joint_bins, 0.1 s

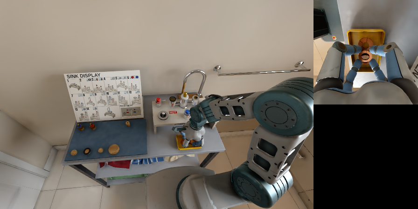R joints 84 -108 13 136 0 31 69, 325 -52 29, 0 0 -100, 71 -71 0, 37, tips 0 -28 157, 27 0 158, 0 27 157, -29 0 157. Torso joints 579. Base. Head -5 50. Camera 17 156 727, 64 -6 -77, -9 -100 0

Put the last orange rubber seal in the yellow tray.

128 128 128 128 128 128 128 63 128 128 128 130 128 128 128 129 128 128 128 128 128 128 128 128 128 128
